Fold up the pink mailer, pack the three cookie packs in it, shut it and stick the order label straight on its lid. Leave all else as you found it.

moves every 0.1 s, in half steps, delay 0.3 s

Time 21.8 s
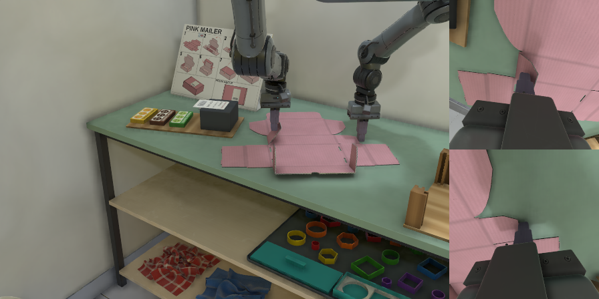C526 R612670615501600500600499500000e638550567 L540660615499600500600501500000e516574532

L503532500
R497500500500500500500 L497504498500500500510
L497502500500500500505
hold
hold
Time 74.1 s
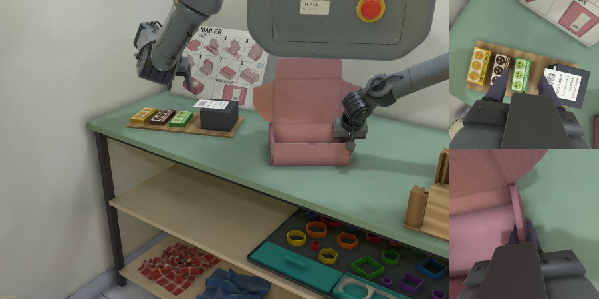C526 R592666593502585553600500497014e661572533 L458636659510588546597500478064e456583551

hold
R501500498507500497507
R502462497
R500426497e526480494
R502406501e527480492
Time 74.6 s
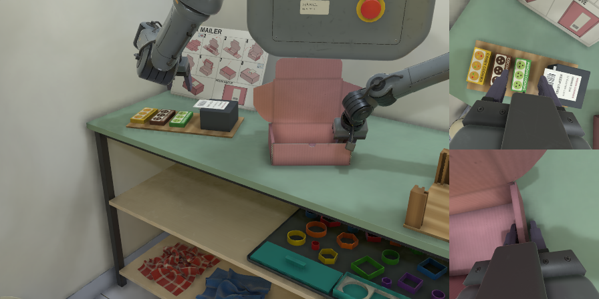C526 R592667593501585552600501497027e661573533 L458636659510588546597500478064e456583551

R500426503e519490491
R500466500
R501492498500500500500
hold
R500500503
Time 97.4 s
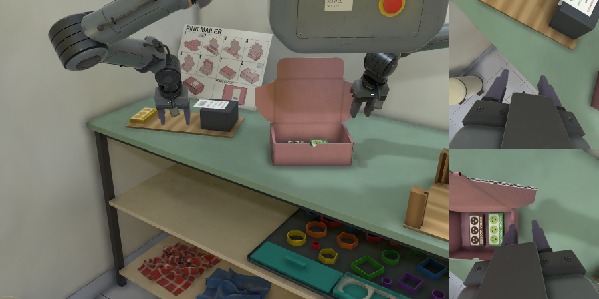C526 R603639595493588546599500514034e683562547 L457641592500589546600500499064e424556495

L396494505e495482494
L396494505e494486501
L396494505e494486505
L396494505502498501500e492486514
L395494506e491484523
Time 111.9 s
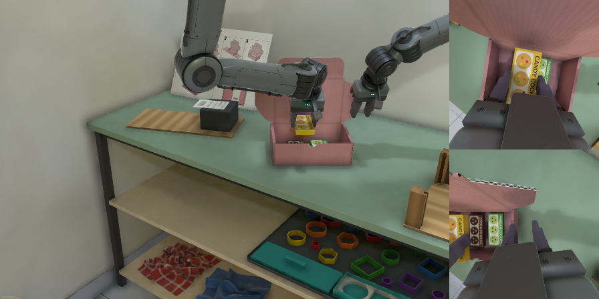C526 R603639596494588546599500514034e679543547 L560645590501588547600500497054e483577522

hold
hold
hold
L500500500
L502500501
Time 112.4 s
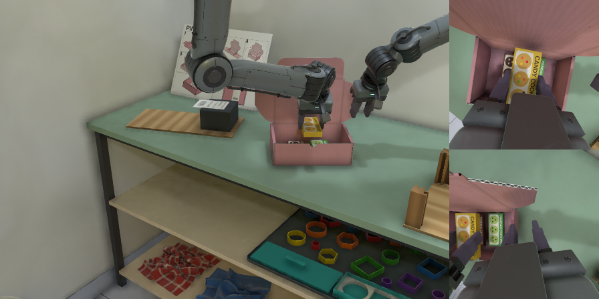C526 R603639596494588546599500514034e679543547 L564646591502588547600500497054e489578523

hold
L500498503
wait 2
L500528500
L500558503e517504490
L500568503
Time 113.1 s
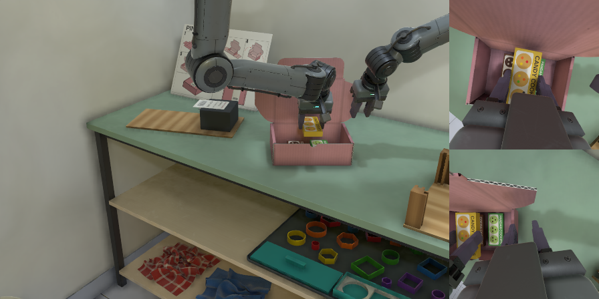C526 R603639596494588546599500514034e679543547 L564646591501588547600500497054e490578523

L499562504
L500546500
L501526498500500500510
L500512500
hold
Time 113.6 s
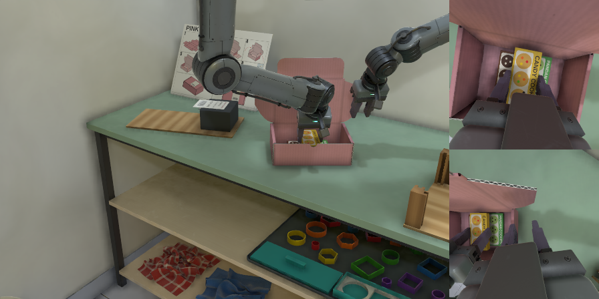C526 R603639596494588546599500514034e679543547 L564660592501588547600500497054e495579521

hold
hold
hold
hold
hold
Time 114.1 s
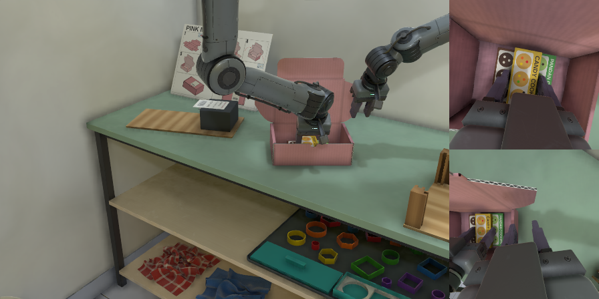C526 R603639596494588546599500514034e679543547 L565663592501588547600500497064e496579521

R504496501495488497500 L498452499
R510492500490478493500 L497410498
R513488502489474492500 L484410501496508502500
R514490500487474491500 L470432504492518504470
R513490499487474491500 L457454506490526507500
R513490499487474491500 L449472506487530508500
R514490500487474491500 L448480507487532508500
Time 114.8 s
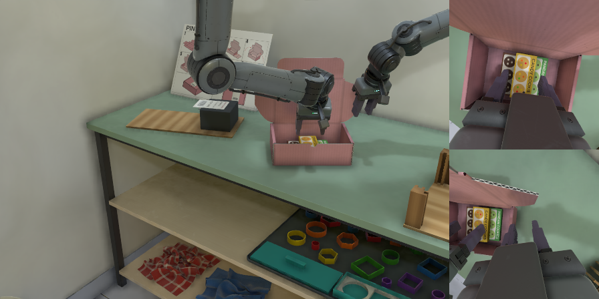C526 R604637596491591540596497527034e680541548 L563649592502589546600500494064e490578522

R514490500487474491500 L445482508487534508500
R513490499487474491500 L444482509486534510500
R513488499487474491500e493480524 L444482507486534510500
R514488500487474491500e491480526 L444482507487534508500
R513490502487474491500e491484523 L444484507486534510500
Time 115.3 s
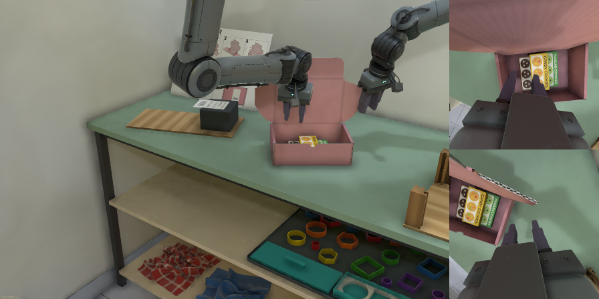C526 R608635595491596527586494551034e680537552 L550640594507594534594505466034e482578512

R513492499487474491500e489486522 L444484507486534510500
R512490501489474492500 L443482508486532510500
R512490504487474491500 L441482507486532510500
R509492504487474491500 L441480507486534510500
R509492509489474492500 L443480508486534510500
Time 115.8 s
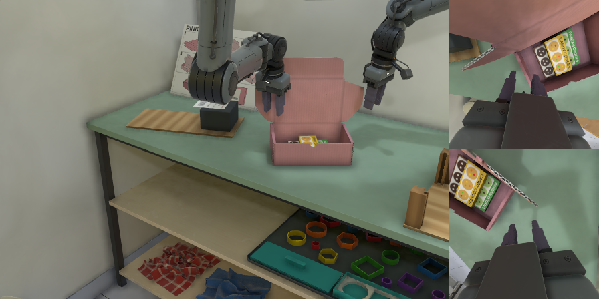C526 R612632595494599513570495571034e678532558 L534635596507598519577507437034e494580503

R509492509490472493500 L447482512486534510500
R508490513493472495500 L458484517487534508500
R504492518496470499500 L471486524491534506500
R504492522497470500500 L483490524495534504500
R501494526500470500500 L492492529496536502500
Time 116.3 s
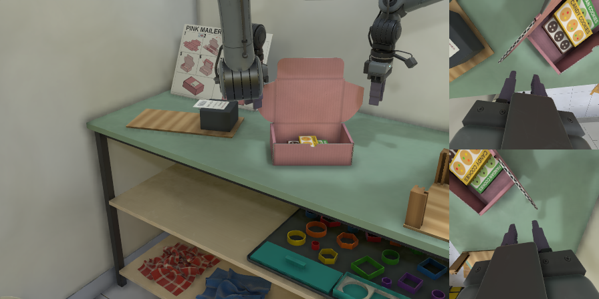C526 R615629597499600501549499587034e673529564 L519630598503600504552502415034e508580509

R499496526500470500500 L500492532497538500500
R496494529497470500500 L503492534497536500500
R495494528497470500500 L505494535498536499500
R497496525500472500500 L504496532500534500500
R498498516500484500500 L502498518500522500500
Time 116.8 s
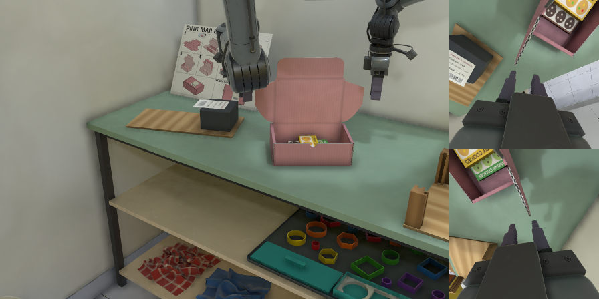C526 R615628603500600499522501597034e671527568 L514628605500600498520498402034e512579520

L501498506
hold
R501500498500500500500
R496500499 L504500501
R472500498 L530500499497500500500
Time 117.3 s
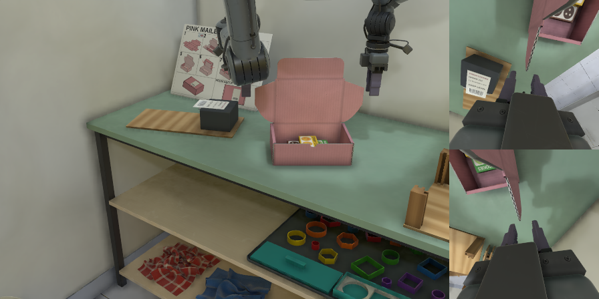C526 R615626608500600497503503600034e667525571 L515627611500600497496497400034e512577528

R449500496497500500497e463502521 L554502497497500500497
R451500497 L550500499
R468500500 L533500499
R486500500 L517500500
R494500501 L507500500500500500497
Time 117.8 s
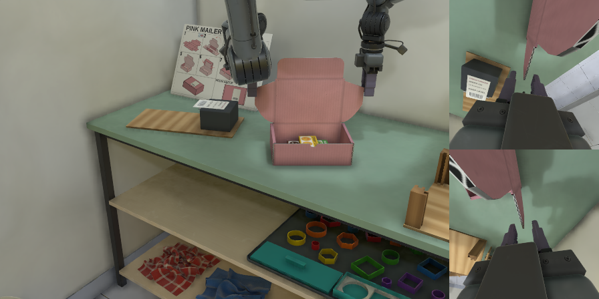C526 R609627608500600497503503600034e663525573 L522627611500600496496496400034e513577528

R497500500500500500497 L500500500
R498500499500504500500 L498500499500498500497
R500500490503516500497 L500500490503484500500
R499500480507530500500 L501500481507470500497
R499502474510538500497 L502502472510464500500
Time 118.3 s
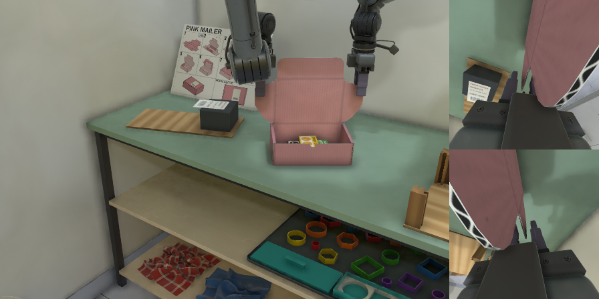C526 R605627608500600496504504600028e660526575 L526627611500600496497496400028e514577528

R496502475510538500500 L502502472508462499497
R495502477509538501497 L502502477508462499500
R495502477509538501500 L505502479508462499497
R493504475509538501497 L506504477510462497500
R492504477508536503500 L507504476510462497497
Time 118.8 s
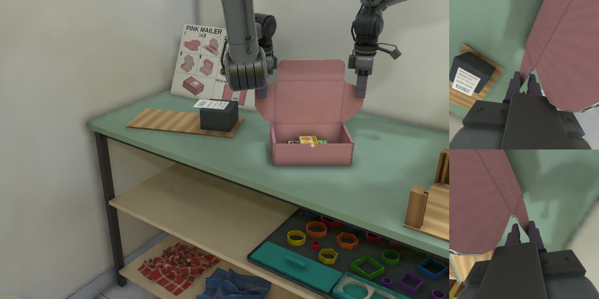C526 R604627603500600503530497595022e664529571 L526627606500600502523502403019e511579520

R489504477509536504497 L509506477508464496500
R488506479509538504500e504512491 L511506478508464496500
R487506481508538506497 L513508478509462494497
R486506482508538506500 L517508480509462494500
R483508483510538507500 L518510481507464493500
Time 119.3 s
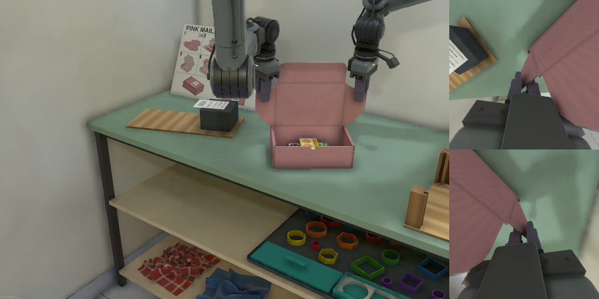C526 R602627597501599511562490578014e667533567 L528627600500599511556509418015e503580510

R482508484510536507500 L519510484509464491500
R481506489507536507497 L522510486507464493497
R479506492504536508500 L523508489505466493500
R478504497503536507500 L523506495502466494500
R476502495501536506500 L523506495500464493500
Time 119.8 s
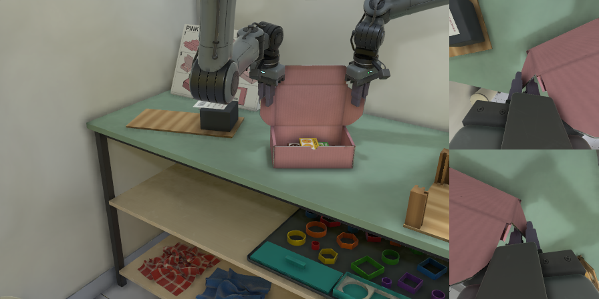C526 R599629592501598520586489550012e668537563 L530629594501598519582510444012e492579503

R475502497501536506500 L525504496499466494500
R475502497501534506500e471514509 L526504499501466496497
R474502499501534506500 L526504499501466496500
R473500500500534503497 L526504499501466496500
R470500501500532503508 L527502500500468497500
